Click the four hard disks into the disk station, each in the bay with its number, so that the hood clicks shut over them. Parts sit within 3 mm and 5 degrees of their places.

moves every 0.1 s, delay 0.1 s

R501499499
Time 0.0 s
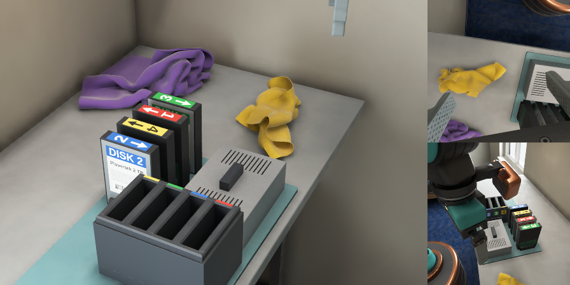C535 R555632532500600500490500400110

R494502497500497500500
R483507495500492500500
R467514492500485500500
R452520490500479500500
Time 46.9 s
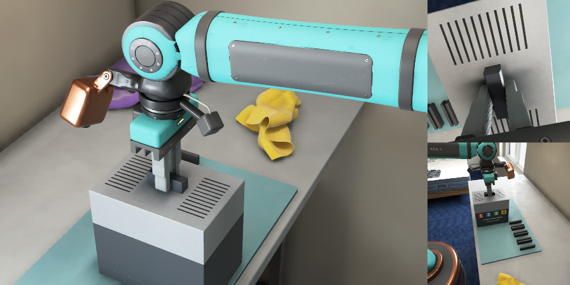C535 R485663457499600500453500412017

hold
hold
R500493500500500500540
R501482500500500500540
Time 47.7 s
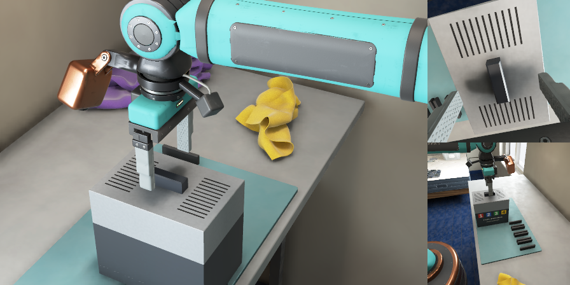C535 R485654457499600500453500412104

R501456500
R501467499
R501480499
R501490499
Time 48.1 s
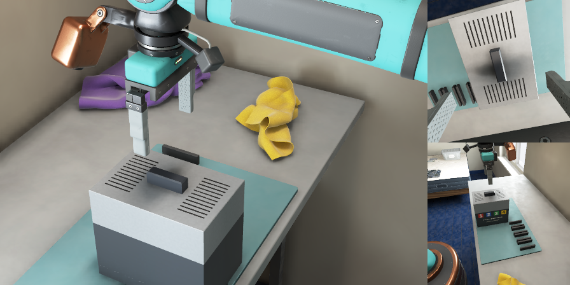C535 R485638457499600500453500412110

hold
hold
hold
hold
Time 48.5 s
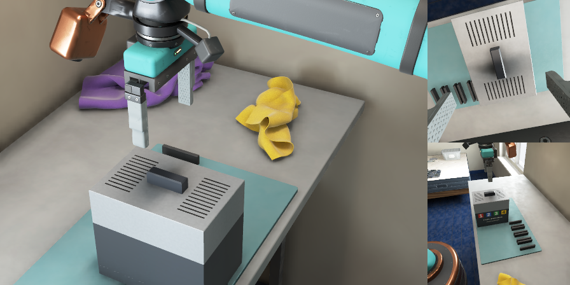C535 R485636457499600500453500412110

hold
hold
hold
hold
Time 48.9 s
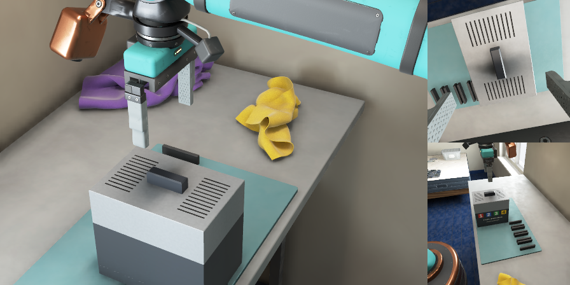C535 R485636457499600500453500412110

hold
hold
hold
hold
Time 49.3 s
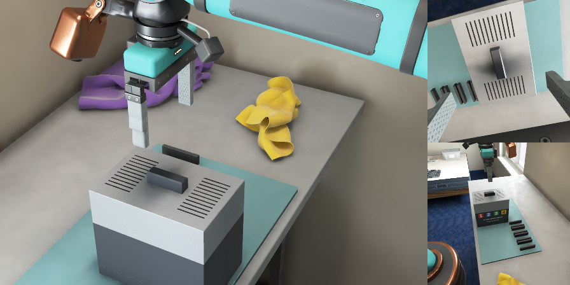C535 R485636457499600500453500412110

done
